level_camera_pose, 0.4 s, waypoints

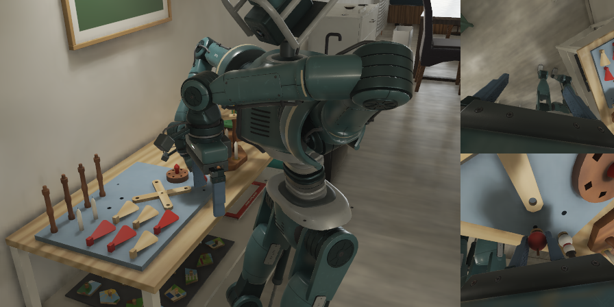R -120 791 1474, 34 94 7, -21 0 98, 33. L -54 455 785, 0 100 0, -36 0 93, 110. Base. Camera 1613, -1 42 91, 100 3 0
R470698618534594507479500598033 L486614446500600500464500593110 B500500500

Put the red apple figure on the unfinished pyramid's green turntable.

R459676628529594520442501581000 L487614446
